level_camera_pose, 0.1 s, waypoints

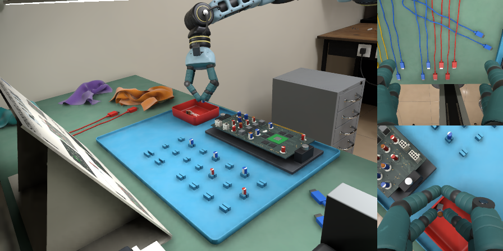R 10 293 792, -4 91 -42, -99 1 13, 0, tips 19 -5 131, 19 8 131, -19 11 131, -19 -11 131. L 303 114 265, 0 100 0, -59 0 81, 112, tips 19 66 131, 19 -66 131, -19 -66 131, -19 66 131. Base. Camera 381, -4 43 90, 100 9 0
R503573448496591458401501513000t500500500i500500500m500500500r500500500 L576529316500600500441500581112t500500500i500500500m500500500r500500500 B500500500

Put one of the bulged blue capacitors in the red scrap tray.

R495579457495591458401500513000i500498499m500497499r500503499
